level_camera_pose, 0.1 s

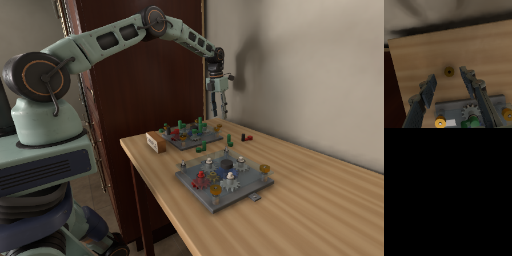R 128 260 971, 9 99 6, 60 0 -80, 54. Base. Camera 332, -1 32 95, 100 4 0
R532565493509599506560500420054 B500500500

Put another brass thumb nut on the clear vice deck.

R532567493509599506560500420042
